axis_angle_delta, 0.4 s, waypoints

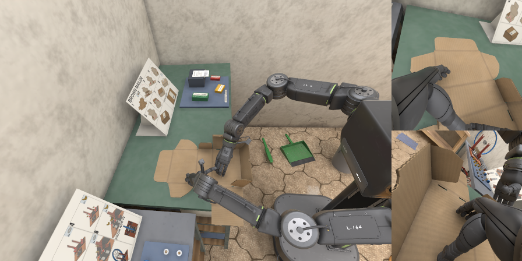R 566 -74 13, 6 0 -100, 35 94 2, 81, tips 12 -8 104, 18 86 105, 3 86 104, -11 86 103, -23 85 87. L 671 -13 70, -31 -75 -59, -87 -2 49, 81, tips 13 31 89, 18 -110 89, 3 -111 91, -11 -111 88, -26 -105 71. Base. Camera 577 416 844, 14 -65 -75, -99 -11 -10

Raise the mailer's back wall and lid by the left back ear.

right position: 0.0 -0.2 -1.2; rotation: -0.75 0.61 -0.24 1.5; gripper: 6.6; thumb: 0.2 0.5 0.1; index: 0.0 -0.1 0.0; middle: -0.1 -0.6 0.3; ring: 0.0 0.0 0.0; little: 0.0 0.0 0.0
left position: -4.2 -0.1 2.6; rotation: -0.38 0.83 -0.40 0.5; thumb: -0.1 0.0 0.0; index: 0.0 0.0 0.0; middle: 0.0 0.0 0.0; ring: 0.0 0.1 0.0; little: 0.0 -0.1 -0.1
base: 0.0 0.0 0.0
